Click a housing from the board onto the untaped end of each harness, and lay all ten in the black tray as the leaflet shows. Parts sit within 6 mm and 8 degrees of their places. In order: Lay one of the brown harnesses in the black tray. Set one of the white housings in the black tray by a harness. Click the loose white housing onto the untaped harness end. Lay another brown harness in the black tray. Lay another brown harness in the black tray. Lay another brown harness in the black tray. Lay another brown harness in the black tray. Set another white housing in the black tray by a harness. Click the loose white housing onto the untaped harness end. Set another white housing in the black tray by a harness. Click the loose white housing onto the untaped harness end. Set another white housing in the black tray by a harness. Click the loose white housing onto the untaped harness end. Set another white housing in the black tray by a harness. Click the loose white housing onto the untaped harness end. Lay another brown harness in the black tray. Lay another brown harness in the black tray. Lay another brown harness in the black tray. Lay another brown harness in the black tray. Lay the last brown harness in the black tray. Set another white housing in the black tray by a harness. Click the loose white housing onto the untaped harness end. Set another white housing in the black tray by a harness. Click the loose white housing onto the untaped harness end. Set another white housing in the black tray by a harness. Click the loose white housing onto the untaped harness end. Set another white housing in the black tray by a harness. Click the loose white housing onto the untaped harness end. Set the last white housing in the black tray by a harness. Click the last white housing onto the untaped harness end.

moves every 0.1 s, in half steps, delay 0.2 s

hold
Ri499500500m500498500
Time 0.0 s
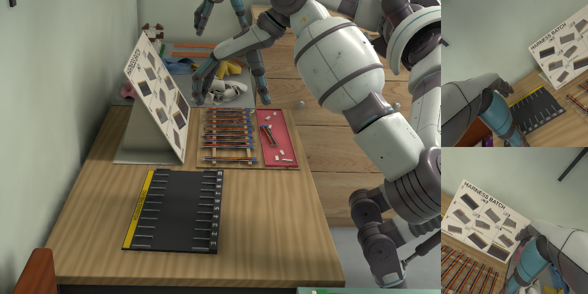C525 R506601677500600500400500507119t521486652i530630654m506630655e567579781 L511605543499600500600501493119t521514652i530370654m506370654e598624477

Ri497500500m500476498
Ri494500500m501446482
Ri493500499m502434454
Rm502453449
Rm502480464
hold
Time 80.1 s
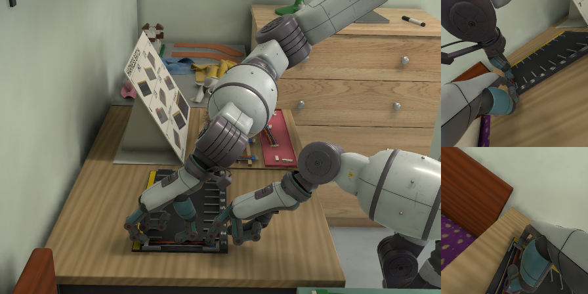C525 R474671499498600499400498492033t525525634i523602637m509555593e543592606 L519670494493600501600507501000t544404617i541359647m507450581e650622436

Rt501498500i505471492 Li498521507
Rt501499500i505470492 Li498522507
Rt499499502i502480497 Li498522507
R514524498t501499500i502481496 Li498523507
R507524498t500499500i502480495
R504524498i503478495 Li497524507
R504522498i503478494
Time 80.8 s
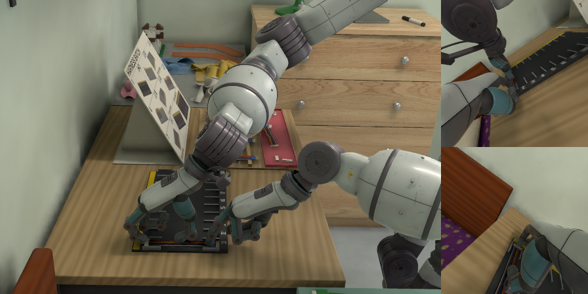C525 R473671499498600499400498493034t525523634i523600636m509555593e543592606 L519670494493600502600507501000t544404617i541361648m507450581e650622436

R506520499t500500501i503478495e498498496 Li497525507
R506520499501498493500i503479494 Li497525507
R504518498501498488500i503479494 Li497526507
R502514497503500487500t499501500i503480494
R492512497501500486500i503481495 Li497526506
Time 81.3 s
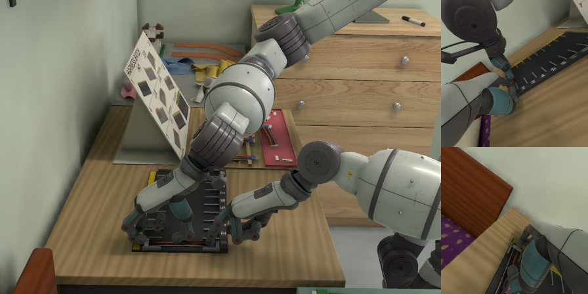C525 R472672499500600499400499492031t525523633i524594635m509555593e542590606 L518670494493600502600507501000t544404617i541361649m507450581e649622436

R485508496502500484500t498501500 Li497526506
R487504497501500488500t499500500i502486497 Li497526506
R492502497i501492498 Li497526506
R497502498i500496499
Ri499500500 Li496526506
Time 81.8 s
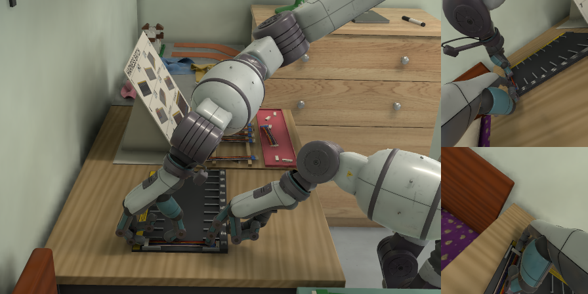C525 R468672499511599501401511492024t524524633i526582632m509555593e541588601 L518669494493600502600507501000t544404617i541363649m507450581e649622436

Ri499503501
Ri498505501 Li496527506
Ri498508502
Ri498509502
R502506501
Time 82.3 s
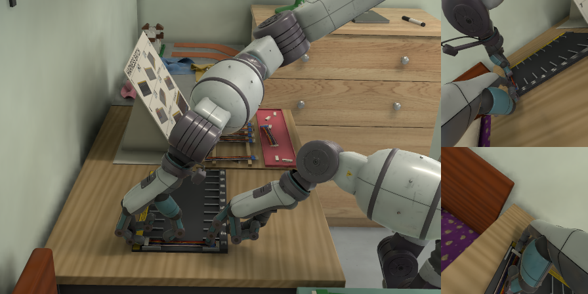C525 R468672498511599501401511492024t524524633i526582633m509555593e541588600 L518669494493600502600507501000t544404617i540363649m507450581e649622436

Ri499504501
L512532497
Ri500503501
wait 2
R496486499501500506500i499503501 Li496527507
R493466502500498510500t500502500i499500501 L510530497
